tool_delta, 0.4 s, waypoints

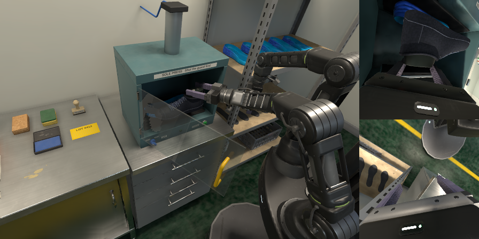R 431 633 878, 0 100 0, -26 0 -96, 110. L 107 510 810, -82 18 54, -55 -1 -84, 75. Camera 740, 5 66 75, 100 -8 0

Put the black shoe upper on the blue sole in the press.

R500500500 L492464570500500501492
